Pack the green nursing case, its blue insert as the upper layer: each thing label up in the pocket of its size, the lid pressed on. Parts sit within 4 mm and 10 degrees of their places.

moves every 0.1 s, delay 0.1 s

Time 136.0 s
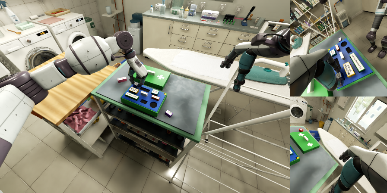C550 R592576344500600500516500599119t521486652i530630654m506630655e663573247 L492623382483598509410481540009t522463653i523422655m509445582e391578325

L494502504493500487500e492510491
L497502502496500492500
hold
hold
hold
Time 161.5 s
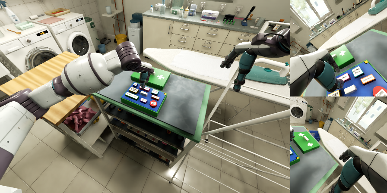C550 R592575343499600500516500599119t521486652i530630654m506630655e663573247 L505616375500600499459499409015t521467653i523417655m509446589e389592316

Lm500500503
hold
Li500499500
Lt500505501i500493501m499499506
Lt500519503i501478503m498497524
Lt500534501i501466500m497472550
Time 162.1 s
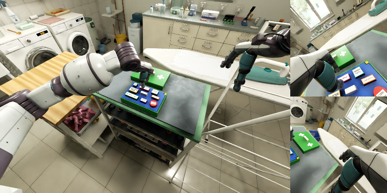C550 R592575343500600500516500599119t521486652i530630654m506630655e663573247 L505615375500600499459500409021t521470654i523412656m508446596e388592316

Lt500538498i505469498m498434553
Lt500527496i504477496m499438533
Lt500514497i505488497m500459509
Lm500480500
hold
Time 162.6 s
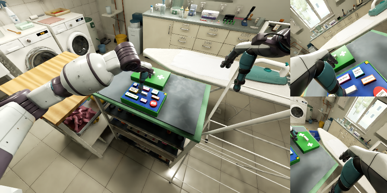C550 R592575343500600500516500599119t521486652i530630654m506630655e663573247 L505615375500600499459499409117t521513652i529373654m506378655e388592316

L500499500t500497501i501499500m500502500
L500498500t500494502i501502500m500510500
L500496500t500491501i500506500m500511500
L500495500t500490501i500509500m500510500
L501496501t500490500i500509500m500510500
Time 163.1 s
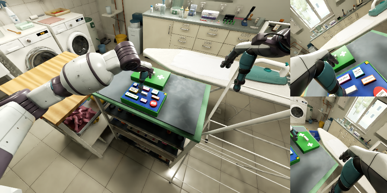C550 R592575343500600500516500599119t521486652i530630654m506630655e663573247 L505615375500600499459500409108t521507654i530378655m506380655e388591316

L502498506t500490500i500509500m500510500
L503500511t500491500i500510500m500510500
L505500518500501500500t500491500i500509500m500511500
L507500525t500491500i500509500m500511500
L509500532500501500500t500491500i500509500m500505500
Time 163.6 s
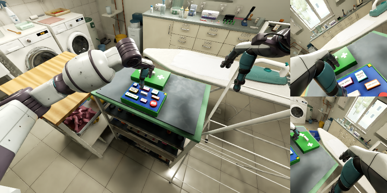C550 R592575343500600500516500599119t521486652i530630654m506630655e663573247 L507613380500600499459499409076t521492654i530394655m506397655e391591318

L511501536t500492500i500508500m500504500e518495513
L511500538501502500500t500498500i500504500e518493514
L511500538t500498500i500503500e519495513
L511500537501501500500t500497499e521496512
L510500535501501500500t500499499i500502499e520495511
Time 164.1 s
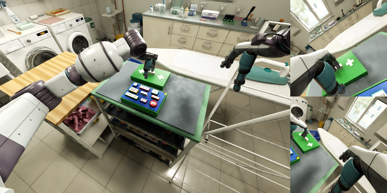C550 R592575343500600500516500599119t521486652i530630654m506630655e663573247 L512614399500600499456499410058t521483654i530404655m506404655e401588325

L509500529t500498500i500500499
L507501523501501499500
L504500515
L502500508
L501503503
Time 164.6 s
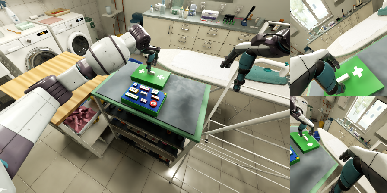C550 R592576343500600500516500599119t521486652i530630654m506630655e663573247 L517614414500600499455499411055t522480653i530405654m506404655e411586330

L500507501501500500500
L500510500
L499510500
hold
L500502500
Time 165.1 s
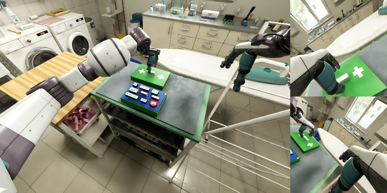C550 R592576344500600500516500599119t521486652i530630654m506630655e663573247 L517617414500600500455500411055t522480654i530405654m506404655e411588330

hold
hold
L500505500t500498500m500502500
L500509500t500495500i500504501m500506500
L500510500
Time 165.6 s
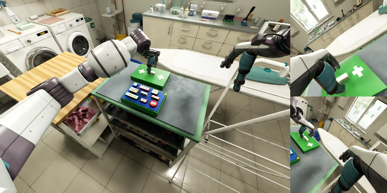C550 R592576344500600500516500599119t521486652i530630654m506630655e663573247 L517619414500600500455500411053t522479654i530405654m506406655e411589329

L500509500t500495500i500505500m500506500
L500508500t500496500i500506500m500506500
L500508500t500496500i500507500m500506500
L500506500t500495500i500506500m500506500
L500506500t500495500i500507500m500506500
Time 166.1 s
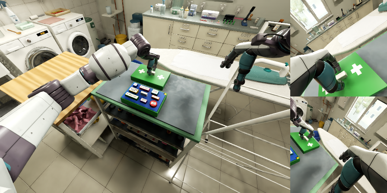C550 R592576344500600500516500599119t521486652i530630654m506630655e663573247 L517624414500600500455500411036t522472654i530414655m506416655e411591328

L500504500t499495500i500506500m500506500
L500503500t499495500i500506500m500506500
L500502500t500495500i500507500m500506500
L500502500t500494500i500507500m500506500
Lt500494499i500507499m500501499
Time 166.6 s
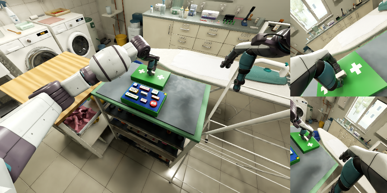C550 R592576344500600500516500599119t521486652i530630654m506630655e663573247 L517626415500600500455500411019t521464654i530424655m506425655e411592328

Lt500494499i500501499
Li500505499m500503499
Lt501487496i500511497m500507498
Lt502479493i500517494m500510496
Lt502477492i499517493m500510496
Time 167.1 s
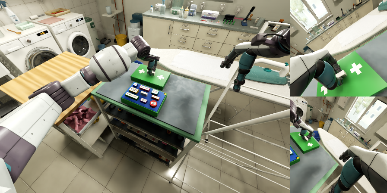C550 R592576344500600500516500599119t521486652i530630654m506630655e663573247 L517626415500600500455500411013t521460653i530427655m506427654e411592328

hold
L500499499
L499492499i500516494m501508497
L499482499t503477492e497490505
L499469495e495485506
L497460487e492485504
L494456475501500500500e485486500
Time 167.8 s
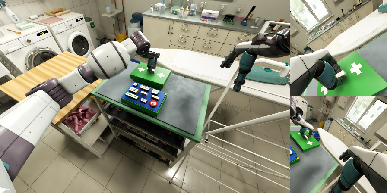C550 R592575343500600500516500599119t521486652i530630654m506630655e663573247 L517619413500600500455500411012t521460653i529428655m506427655e410588329

L490462463e479489496
L486473452501501501500e473495489
L484484444502501501500e469500484
L484493441501501500500e468503481
L484499442500501500500e470504481
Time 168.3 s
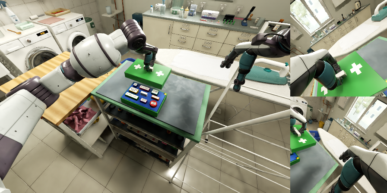C550 R592576344499600500516500599119t521486652i530630654m506630655e663573247 L511602392500600504454504411012t521460653i529428655m506427655e397585325

L487501450501501501500e475503483
L489504460e481503486
L493504473e488502490
L496505483499500500500e493502493
L499503493e497500497
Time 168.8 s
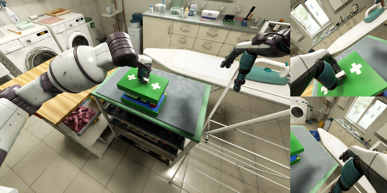C550 R592575343499600500516500599119t521486652i530630654m506630655e663573247 L504603368500600507453506412012t521460653i529428655m506427655e384587316

L499501498
hold
hold
L504506490501500501500
L508513480502499501500
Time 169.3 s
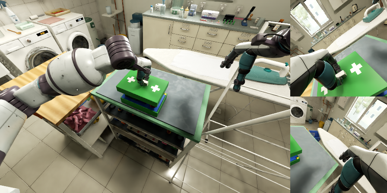C550 R592576344500600500516500599119t521486652i530630654m506630655e663573247 L503604366500600506453505412012t521460653i529428655m506427655e383587315

L507518481
L504517488
L502515494
L500512499
L498506504
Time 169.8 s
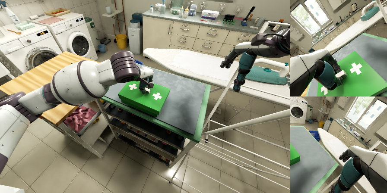C550 R592576344500600500516500599119t521486652i530630654m506630655e663573247 L506612359499600508454507411012t521460653i529428655m506427655e384592313

L497501507
L497499509
L498500509
L498502505500500498500
L498503502499500497500
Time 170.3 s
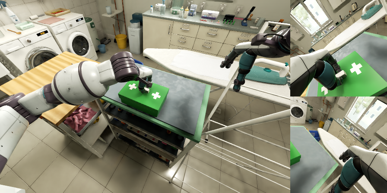C550 R592576344500600500516500599119t521486652i530630654m506630655e663573247 L505614363499600507454506412012t521460653i529428655m506427655e383593311

L499503502497500499500
L501502502496500501500
L502502501497500501500
L502502500498500501500
hold
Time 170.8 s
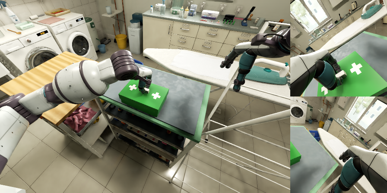C550 R592576343500600500516500599119t521486652i530630654m506630655e663573247 L505616363500600503454502411012t521460653i529428655m506427655e383593312

L500500500
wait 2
L500500500
L500502500
L500504500
L500507500e498499499
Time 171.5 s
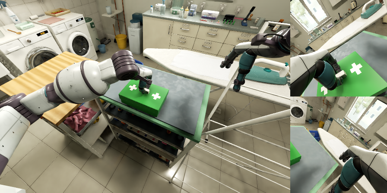C550 R592576344500600500516500599119t521486652i530630654m506630655e663573247 L505616363500600502454502411012t521460653i529428655m506427655e384593312

L500509500e498500499
L500511500
L499513500
L499515500
L499517500
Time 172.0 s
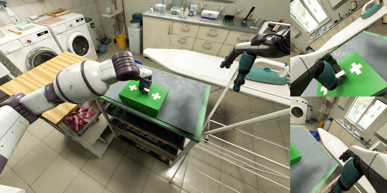C550 R592576344500600500516500599119t521486652i530630654m506630655e663573247 L505617364500600502454502411012t521460653i529428655m506427654e383593313

R500501502 L500500501500500500500
hold
hold
hold
hold
